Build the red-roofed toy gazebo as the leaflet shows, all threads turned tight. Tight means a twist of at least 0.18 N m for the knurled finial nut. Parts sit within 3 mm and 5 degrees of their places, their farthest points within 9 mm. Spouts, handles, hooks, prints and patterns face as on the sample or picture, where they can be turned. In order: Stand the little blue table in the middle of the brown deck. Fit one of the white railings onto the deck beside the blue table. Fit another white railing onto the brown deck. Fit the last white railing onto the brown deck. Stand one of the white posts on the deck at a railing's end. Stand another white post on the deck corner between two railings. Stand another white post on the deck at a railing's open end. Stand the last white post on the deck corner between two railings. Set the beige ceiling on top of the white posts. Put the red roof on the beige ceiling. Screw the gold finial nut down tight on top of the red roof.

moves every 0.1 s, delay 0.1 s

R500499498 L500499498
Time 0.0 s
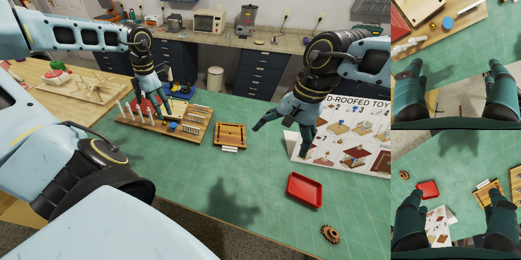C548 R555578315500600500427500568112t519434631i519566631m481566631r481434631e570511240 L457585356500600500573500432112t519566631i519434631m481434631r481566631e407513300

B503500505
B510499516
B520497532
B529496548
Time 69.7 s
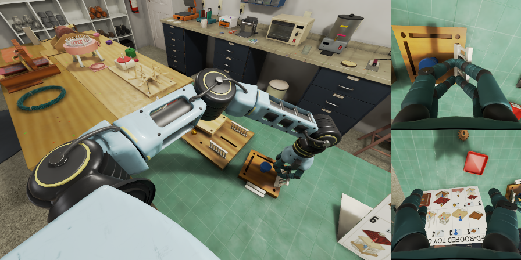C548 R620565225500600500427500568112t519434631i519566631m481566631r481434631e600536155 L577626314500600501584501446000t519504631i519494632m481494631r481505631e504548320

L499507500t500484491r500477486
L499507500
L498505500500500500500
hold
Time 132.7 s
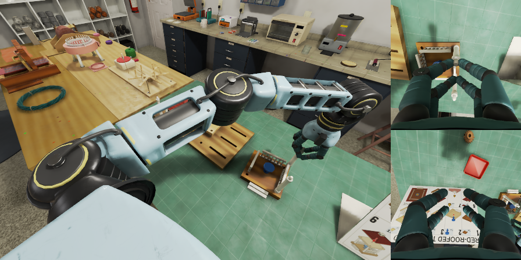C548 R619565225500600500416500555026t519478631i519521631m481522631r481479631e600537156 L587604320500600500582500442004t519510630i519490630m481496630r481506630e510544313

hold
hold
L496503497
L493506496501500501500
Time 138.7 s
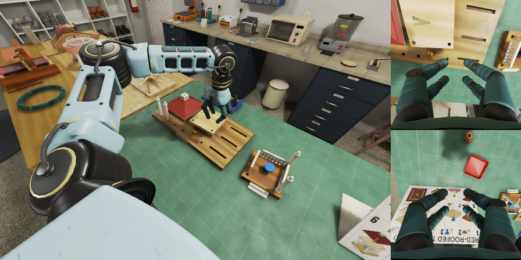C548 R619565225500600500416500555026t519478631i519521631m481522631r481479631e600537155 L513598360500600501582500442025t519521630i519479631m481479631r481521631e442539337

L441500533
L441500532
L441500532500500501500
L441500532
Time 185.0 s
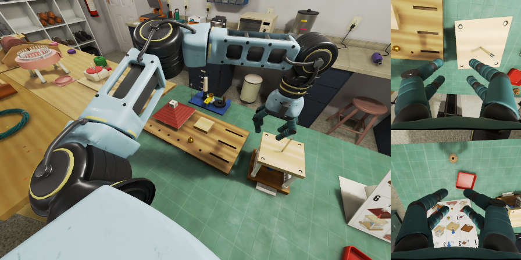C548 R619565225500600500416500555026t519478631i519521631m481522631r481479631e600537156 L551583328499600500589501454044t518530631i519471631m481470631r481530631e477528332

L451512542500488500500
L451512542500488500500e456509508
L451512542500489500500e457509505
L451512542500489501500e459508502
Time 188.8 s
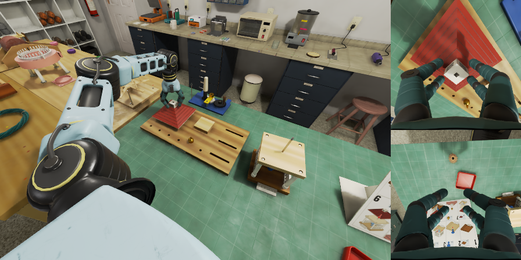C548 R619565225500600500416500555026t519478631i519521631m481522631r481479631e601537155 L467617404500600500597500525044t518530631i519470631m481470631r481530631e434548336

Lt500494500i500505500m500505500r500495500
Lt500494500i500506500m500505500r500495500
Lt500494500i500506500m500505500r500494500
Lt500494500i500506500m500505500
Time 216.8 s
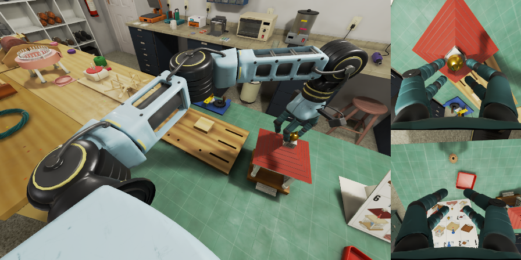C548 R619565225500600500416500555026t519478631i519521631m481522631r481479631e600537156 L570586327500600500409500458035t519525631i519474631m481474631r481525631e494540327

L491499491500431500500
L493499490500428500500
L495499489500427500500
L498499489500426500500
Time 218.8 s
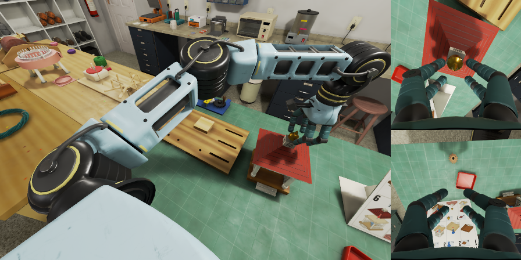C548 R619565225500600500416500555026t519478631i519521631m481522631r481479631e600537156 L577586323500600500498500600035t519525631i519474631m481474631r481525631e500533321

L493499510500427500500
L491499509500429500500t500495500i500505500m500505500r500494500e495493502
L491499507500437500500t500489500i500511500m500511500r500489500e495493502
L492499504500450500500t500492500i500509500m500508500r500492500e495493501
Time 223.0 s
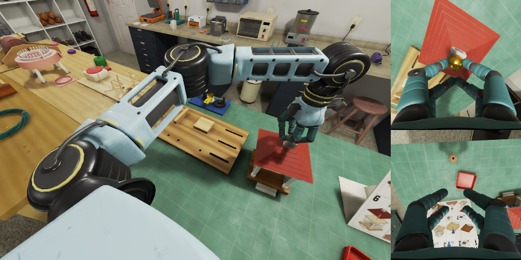C548 R619565225500600500416500555026t519478631i519521631m481522631r481479631e600537155 L568586323500600500499500400019t519517630i519482631m481493627r481505626e491537328

L502499510500568500500
L504499509500569500500
L505499508501567499500
L505499505500559499500
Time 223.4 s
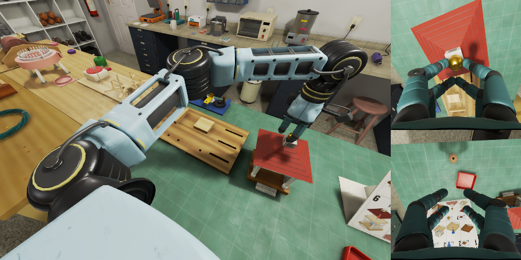C548 R619565225500600500416500555026t519478631i519521631m481522631r481479631e600537155 L569586326499600500427499432019t519517630i519482631m481493627r481505626e492539328

L504499504500547499500t500490497i500517494m500506498r500494498
L502499502500529500500t500497499i500506498m500502499r500498499
Lt500501500i500499500m500499500r500501500
Lt500503500i500497500m500497500r500503500
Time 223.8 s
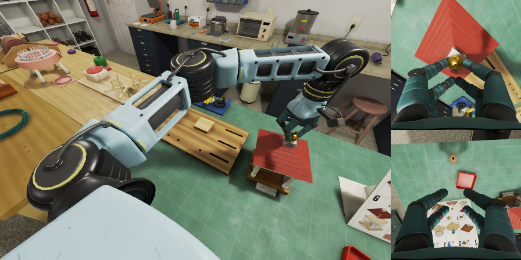C548 R619565225500600500416500555026t519478631i519521631m481522631r481479631e600537156 L571586327500600500403500477021t519518631i519481631m481493627r481506627e494540327

Lt500505500i500495500m500495500r500505500
Lt500508500i500493499m500488502r500514502
Lt500505500i500495500m500487503r500515503
Li500498500m500488503r500513503
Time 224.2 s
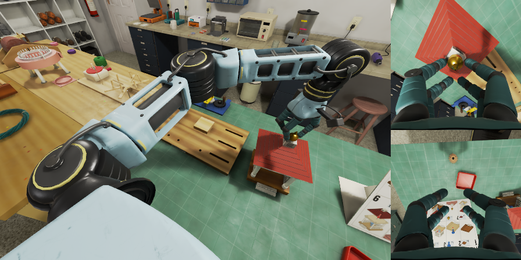C548 R619565225500600500416500555026t519478631i519521631m481522631r481479631e600537156 L571586328500600500402500478033t519524631i519475631m481485628r481514628e494540327

Lm500492502r500508502
Lr500505501
Lm500497501r500503501
hold
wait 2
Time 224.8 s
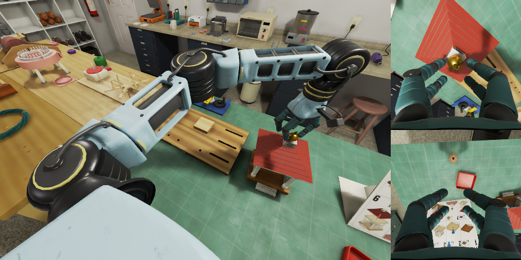C548 R619565225500600500416500555026t519478631i519521631m481522631r481479631e600537156 L571586328500600500402500478035t519525631i519474631m481475631r481525631e494540327

hold
L498500500
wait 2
L496500499500487500500
L494500498500472500500
L492500496500453500500
L491499493500439500500
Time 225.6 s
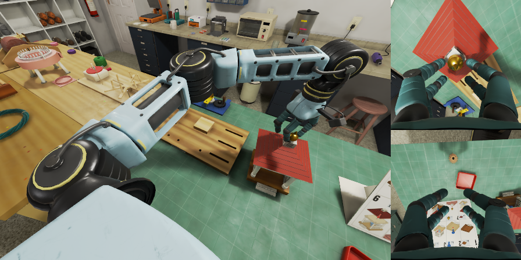C548 R619565225500600500416500555026t519478631i519521631m481522631r481479631e600537156 L570586327500600500409500460035t519525631i519474631m481475631r481525631e494540327

L491499491500430500500e493496503
L493499490500427500500e496494501
L495499489500427500500
L497499489500427500500
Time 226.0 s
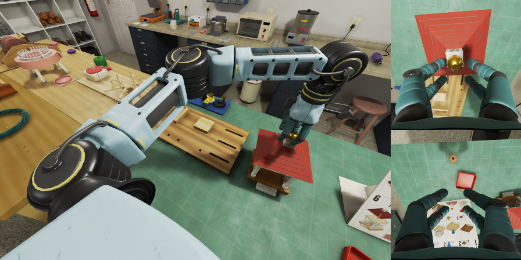C548 R619565225500600500416500555026t519478631i519521631m481522631r481479631e600537156 L568586324500600500466500406035t519525631i519474631m481475631r481525631e492538328

L500499488500426500500
L502500489500426500500
L504500490500426500500
L506500492500426500500
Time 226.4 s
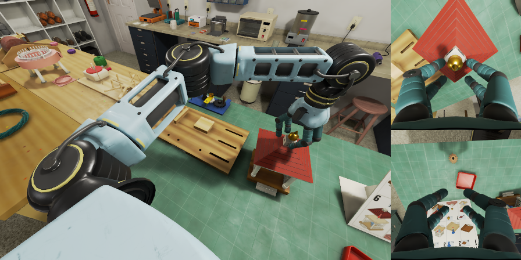C548 R619565225500600500416500555026t519478631i519521631m481522631r481479631e600537156 L568586320500600500551500414035t519525631i519474631m481475631r481525631e492537328

L508499494500426500500
L509499496500427500500
L510499498500427500500
L510500501501427500500e510495490
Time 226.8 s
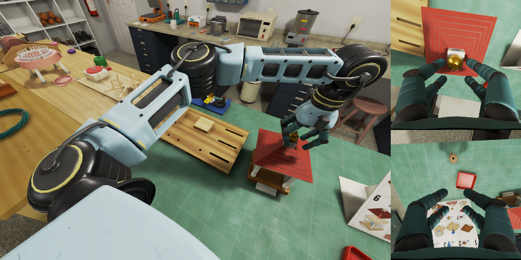C548 R619565225500600500416500555026t519478631i519521631m481522631r481479631e600537156 L572586319500600500599500483035t519525631i519474631m481475631r481525631e495536326

L509499503501426500500e510494490
L508499506501426500500e509494490
L506499508500426499500
L505500509500427499500
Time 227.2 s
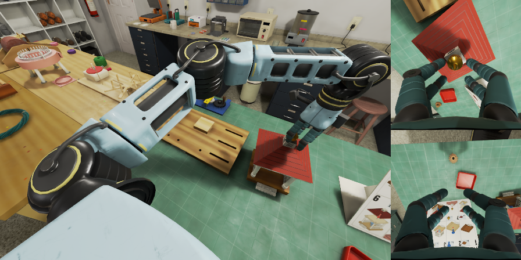C548 R619565225500600500416500555026t519478631i519521631m481522631r481479631e600537156 L575586320499600500576500565035t519525631i519474631m481475631r481525631e498534323

L502500510500427499500
L500499511500427500500
L497499511500426500500
L495499511500426500500
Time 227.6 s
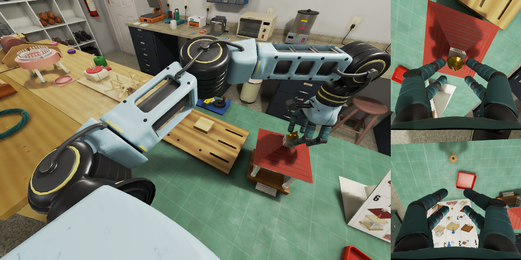C548 R619565225500600500416500555026t519478631i519521631m481522631r481479631e600537156 L577586323500600500499500600035t519525631i519474631m481475631r481525631e499533321

L493499510500426500500
L491499509500428500500t499495500i500506500m500506500r500495500
L491500506500438500500i500504500m500504500r500496500
L492499504500450500500t500496499i500507498m500508498r500493498
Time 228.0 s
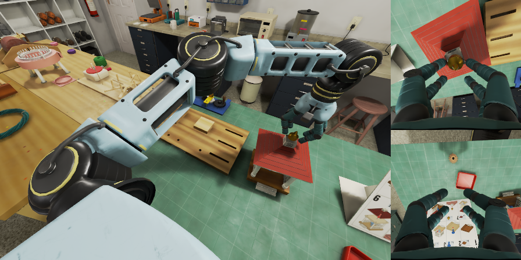C548 R619565225500600500416500555026t519478631i519521631m481522631r481479631e600537156 L575586327500600500423500564031t519523631i519476631m481477631r481523631e498532322

L494499502500469500500t500497500i500504500m500505500r500496500
Lt500496500i500505500m500505500r500496500
Lt500497501i500498501
Lt500502500i500498500m500504500r500497500
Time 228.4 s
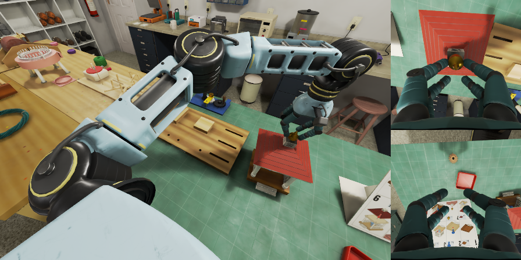C548 R619565225500600500416500555026t519478631i519521631m481522631r481479631e600537156 L574586328500600500406500533023t519519631i519480631m481483631r481518631e497530323

L498500500t500502500r500496501
Lt500496499i500508498m500506498r500495499
L499500499500507500500t500489497i500516495m500512495r500488495
L501500498500518500500t500485495i500523491m500518491r500482491
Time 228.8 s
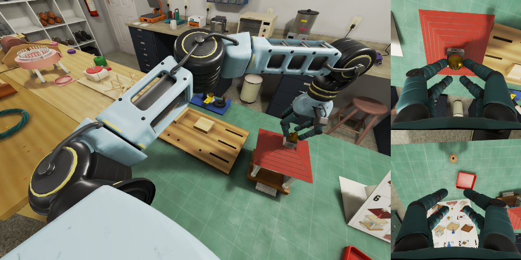C548 R619565225500600500416500555026t519478631i519521631m481522631r481479631e600537156 L573586328500600500406500533022t519519631i519480631m481487630r481514631e497530323

L503499497500535500500
L505499495500550500500t500486495i500522491r500490495
L505499493500561499500m500510496
L504499491500566499500
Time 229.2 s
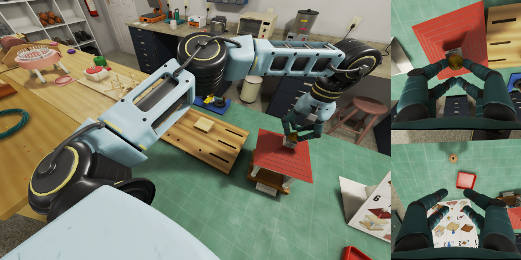C548 R619565225500600500416500555026t519478631i519521631m481522631r481479631e600537155 L575586326500600500428500569019t519517630i519482631m481495627r481507627e498532322

L503500490500568500500
L501500490500569500500
L499499489500569500500
L496499489500569500500
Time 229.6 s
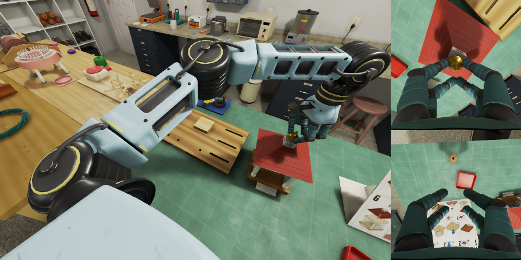C548 R619565225500600500416500555026t519478631i519521631m481522631r481479631e600537156 L577586323500600500500500600019t519517630i519482631m481495627r481507627e500533321

L494500490500568500500
L492500491500568500500
L491499492500568500500
L490499494500568500500e494500505
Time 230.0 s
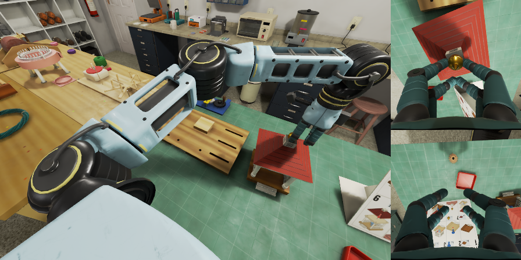C548 R619565225500600500416500555026t519478631i519521631m481522631r481479631e600537156 L575586320500600500573500568019t519517630i519482631m481495627r481507627e499534322

L489499496500568500500e492500506
L488500498500568500500e491501507
L488500500499569500500
L488500502499569500500
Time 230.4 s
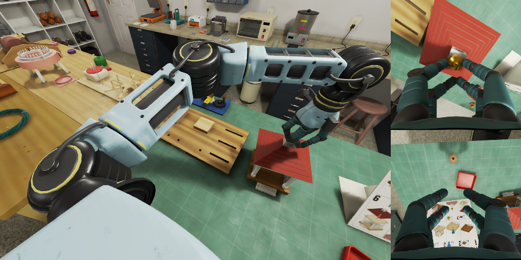C548 R619565225500600500416500555026t519478631i519521631m481522631r481479631e600537156 L572586318500600501600500494019t519517630i519482631m481495627r481507627e496535325

L488500504499569500500
L490500506500568500500
L491500508500568500500
L493499509500568500500
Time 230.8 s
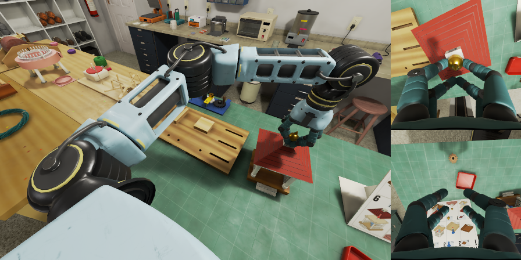C548 R619565225500600500416500555026t519478631i519521631m481522631r481479631e600537156 L569586320500600500564500423019t519517630i519482631m481495627r481507627e493536327

L495500510500569500500
L497500510500569500500
L499500510500569500500
L501500510500568500500
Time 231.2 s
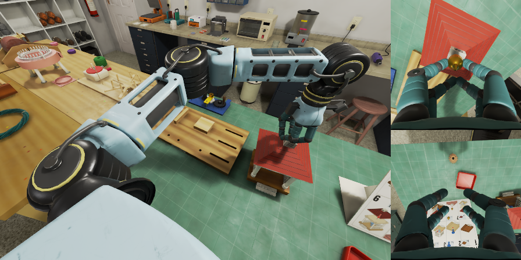C548 R619565225500600500416500555026t519478631i519521631m481522631r481479631e600537155 L568586323500600500488500401019t519517630i519482631m481495627r481507627e491538329

L503500509500568500500
L505500508500569500500
L505500506500564500500
L505500504500554500500
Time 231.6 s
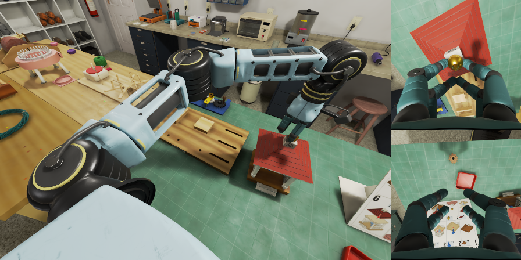C548 R619565225500600500416500555026t519478631i519521631m481522631r481479631e600537155 L569586327500600500420500440019t519517630i519482631m481495627r481507627e492540328

L503499502500538500500t500493498i500512496m500505498r500495498
L501499501500521500500t500501500i500501500m500499500r500499500
Lt500502500i500498500m500498500r500502500
L498500500t500504500i500496500m500496500r500504500
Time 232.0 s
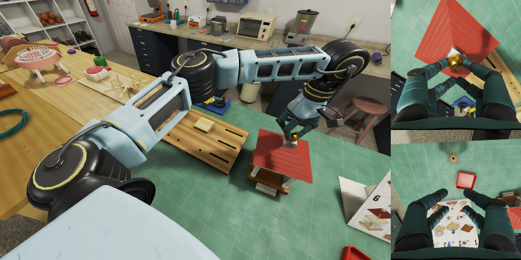C548 R619565225500600500416500555026t519478631i519521631m481522631r481479631e600537156 L571586327500600500402500478022t519518631i519480631m481494628r481508628e494540327

Lt500508500i500492500m500487501r500511501
Li500492499m500485502r500513502
Lt500504501i500496500m500486503r500513503
Lt500501500i500501500m500490502
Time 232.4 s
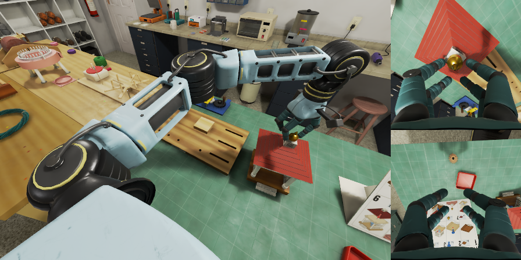C548 R619565225500600500416500555026t519478631i519521631m481522631r481479631e600537156 L571586328500600500402500479036t519526631i519473631m481483629r481518629e495540327

Li500502500r500506501
Lr500503501
hold
hold
L496499499500487499500
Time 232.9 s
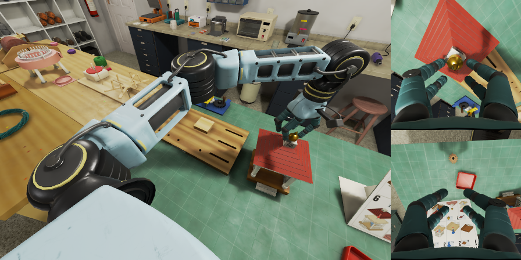C548 R619565225500600500416500555026t519478631i519521631m481522631r481479631e600537156 L571586328500600500402500479035t519526631i519474631m481475631r481525631e495540327

L494499498500471499500
L492499496500452500500e493496503
L491499494500439500500e493495503
L491499492500431500500e496493502
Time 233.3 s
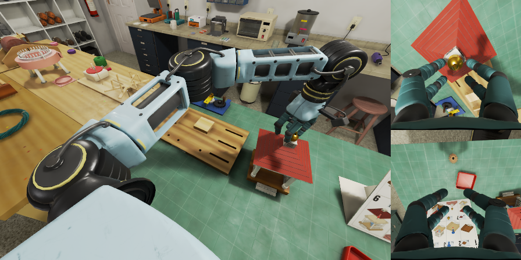C548 R619565225500600500416500555026t519478631i519521631m481522631r481479631e600537155 L569586327500600500417500445035t519526631i519474631m481475631r481525631e493540328

L492500490500427500500e495496502
L495500488500426500500
L497499488500426500500
L500499488500426500500
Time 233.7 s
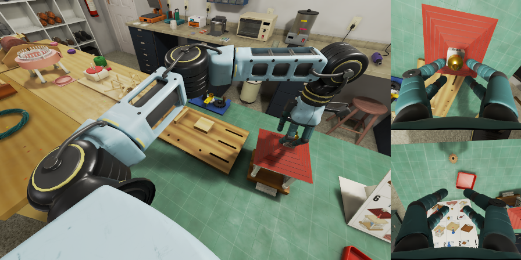C548 R619565225500600500416500555026t519478631i519521631m481522631r481479631e600537156 L568586323500600500487500401035t519526631i519474631m481475631r481525631e491538329

L502499489500426500500
L505500490500426500500
L507500492500427499500
L508500494500427499500
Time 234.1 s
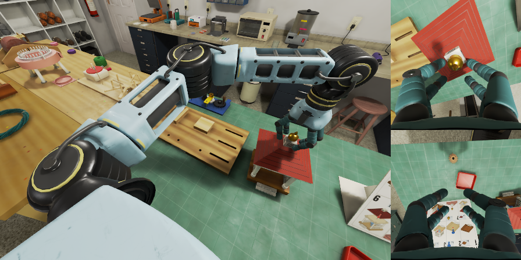C548 R619565225500600500416500555026t519478631i519521631m481522631r481479631e600537156 L569586320500600500568500427035t519526631i519474631m481475631r481525631e493537327

L509499496500426499500
L509499498500426500500
L510499501500426500500e512494489
L509499503500426500500
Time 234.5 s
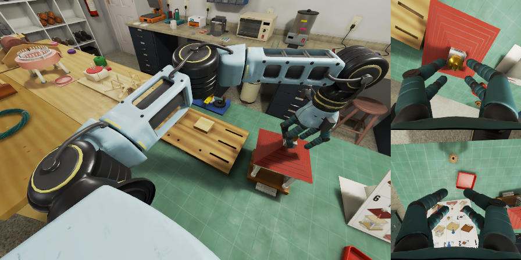C548 R619565225500600500416500555026t519478631i519521631m481522631r481479631e600537156 L573586318500600500600500505035t519526631i519474631m481475631r481525631e496536325

L508499505500426500500
L506499508500427500500
L505499509500427500500
L503499511501427500500
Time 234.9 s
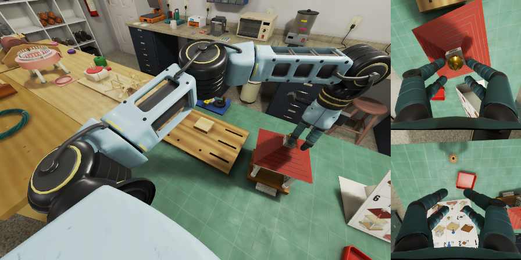C548 R619565225500600500416500555026t519478631i519521631m481522631r481479631e600537156 L576586320500600500560501580035t519526631i519474631m481475631r481525631e499534322

L500500511501426500500
L497500511500426500500
L495500511500426499500
L493499510500426499500
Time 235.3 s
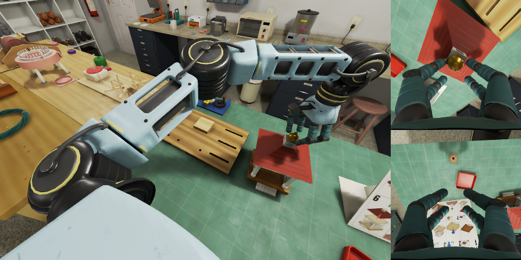C548 R619565225500600500416500555026t519478631i519521631m481522631r481479631e600537156 L577586324500600500477500597035t519526631i519474631m481475631r481525631e500533321

L491499509500428500500t500495500i500505500m500505500r500494500
L491499506500437500500t500489500i500511500m500511500r500489500
L491500504500450500500t500491500i500509500m500508500r500492500
L494499501500469500500t500497499i500506499m500506499r500493498
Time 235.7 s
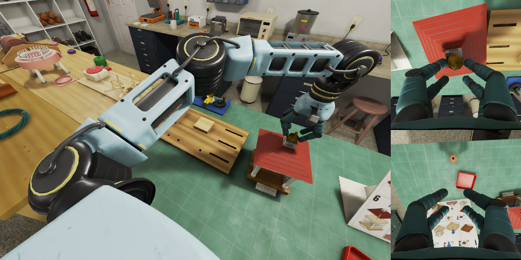C548 R619565225500600500416500555026t519478631i519521631m481522631r481479631e600537156 L574586327500600500413500550024t519519631i519479631m481481631r481519631e498532322

L496499501t500494497i500512495m500510496r500489495
Lt500489495i500520492m500516493r500483492
Li500519492m500515493
Lt500486495i500521492m500512495r500488495
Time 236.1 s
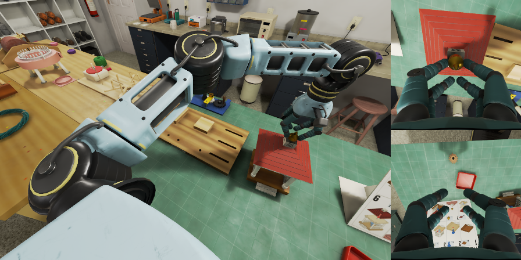C548 R619565225500600500416500555026t519478631i519521631m481522631r481479631e600537156 L574586327500600500405500532021t519518630i519482631m481493627r481506626e497531323

Lr500492497
Lt500489496i500518493m500505498r500495498
L498499499500502500500t500495499i500510497m500498501r500503502
L500499499500512500500m500497501
L502499498500526500500i500510497m500498501
L504500496500544500500
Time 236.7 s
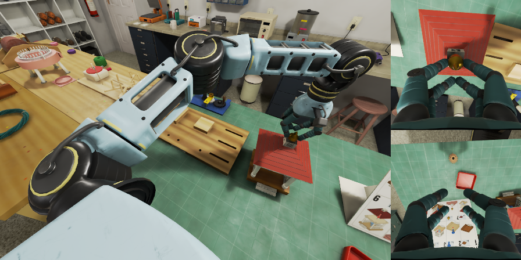C548 R619565225500600500416500555026t519478631i519521631m481522631r481479631e600537156 L574586327500600500407500536021t519519630i519481631m481492627r481507628e497531323

L505500494500557500500
L505500492500565500500t500493498i500511496m500501499r500499499
L503499491500567500500t500492498i500513496m500503499r500497499
L501499490500568500500t500491497i500515495m500505498r500495498
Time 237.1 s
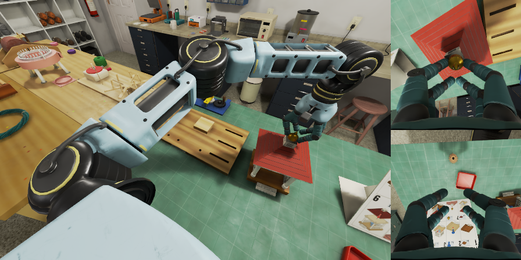C548 R619565225500600500416500555026t519478631i519521631m481522631r481479631e600537156 L576586326500600500443500582021t519518630i519481631m481491628r481508628e499533321

L500500490500568499500t500489496i500518493m500506497r500494497e502500498
L498500489500569499500t500489496i500520492m500508497r500493496e501501500
L495499490500569500500t500487496i500522491m500509496r500491496e499501501
L493499490500569500500
